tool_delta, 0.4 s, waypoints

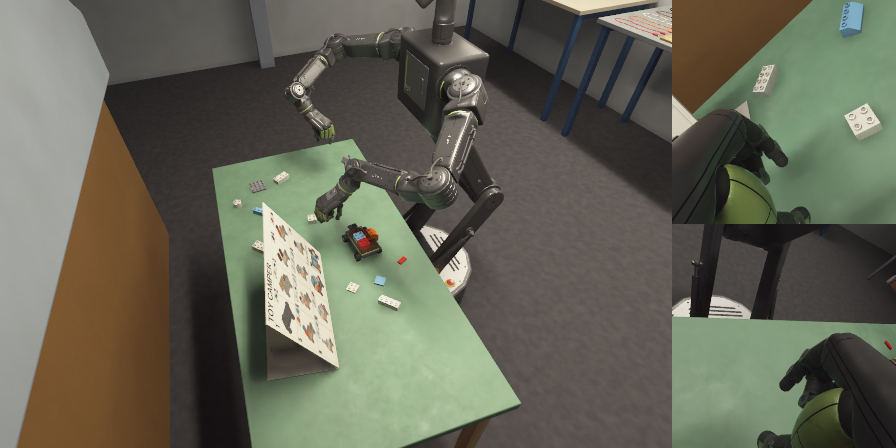R -94 897 1429, -1 100 0, 90 1 -43, 26, tips 15 19 125, 15 75 125, 6 44 74, -10 40 66, -22 39 60. L -71 948 1010, 1 100 1, 98 -1 21, 26, tips 15 -19 124, 15 -75 125, 7 -43 74, -10 -41 65, -22 -40 58. Base. Camera 1773, -3 69 72, 100 5 0

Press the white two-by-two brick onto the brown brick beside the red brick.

R501500501500500500501t500500500i500500500m500500500r500500500l500500500 L574449524500499514501t500500500i500499500m500500499r500501500l501501501 B500500500
